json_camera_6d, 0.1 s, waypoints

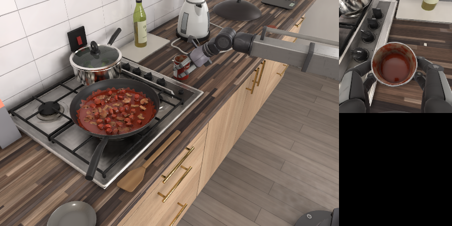R 53 -199 1235, -65 33 68, 42 -59 69, 54, tips 18 -37 146, 18 33 146, -18 36 147, -18 -39 146. Camera 703, 3 -75 -66
{"arm": {"position": [0.053, -0.199, 1.235], "rotation": [-0.631, -0.737, -0.242, 0.422, -0.588, 0.689], "gripper": 0.054, "thumb": [0.018, -0.037, 0.146], "index": [0.018, 0.033, 0.146], "middle": [-0.018, 0.036, 0.147], "ring": [-0.018, -0.039, 0.146]}}

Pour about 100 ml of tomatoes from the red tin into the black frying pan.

{"arm": {"position": [0.054, -0.219, 1.218], "rotation": [-0.631, -0.735, -0.249, 0.415, -0.591, 0.692], "gripper": 0.039, "thumb": [0.018, -0.026, 0.145], "index": [0.018, 0.016, 0.143], "middle": [-0.018, 0.019, 0.144], "ring": [-0.018, -0.022, 0.144]}}
